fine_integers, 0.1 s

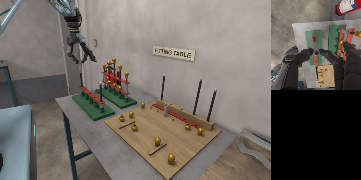R 444 781 283, 6 0 -100, 100 0 6, 15, tips 0 -19 176, 30 95 176, 0 19 178, -30 95 176. Camera 219 -256 466, 52 78 -36, 84 -54 4
44387,78091,28310,21857,21933,683,1508,0,-1919,17564,3034,9512,17634,0,1918,17788,-3034,9512,17647

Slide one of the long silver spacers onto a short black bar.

44316,78447,27481,21860,21929,683,65,0,-1117,17292,3034,9477,17650,0,778,17385,-3034,9477,17662
